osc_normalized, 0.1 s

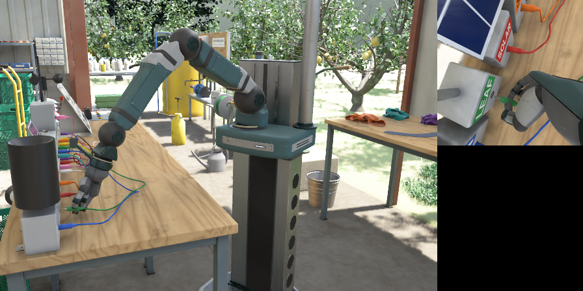R 708 -164 32, 80 25 -55, -37 -52 -77, 1, tips 17 35 107, 19 56 108, 6 45 61. Base. Camera 1286 722 482, -79 -55 -25, -57 82 1

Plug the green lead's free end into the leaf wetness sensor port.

[0.007, -0.005, -0.002, 0.000, 0.000, 0.000, 1.00, 0.000, 0.000, 0.000, 0.000, 0.000, 0.000, 0.000, 0.000, 0.000, 0.000, 0.000, 0.000]
